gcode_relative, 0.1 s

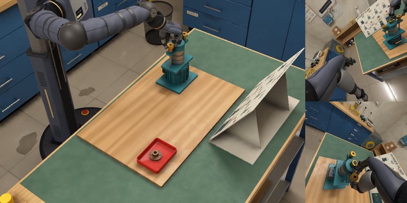R 546 -76 241, 0 0 -100, 71 70 0, 23, tips 15 27 125, 24 65 126, 6 65 125, -10 40 66, -21 39 59. L 392 328 331, 0 0 -100, -99 17 0, 96, tips 15 12 123, 21 -106 124, 4 -106 125, -13 -107 122, -28 -104 102. Base. Camera 908 -1399 1261, -23 68 -70, 96 29 -3

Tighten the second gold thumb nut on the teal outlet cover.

T1 G91 G1 X-0.3 Y-0.7 Z0.2 A-0.3 B-0.2 C-7.3 S7.3
T1 M100 (thumb) -0.4 -1.2 -0.9
T1 M100 (middle) 0.0 1.7 -0.9
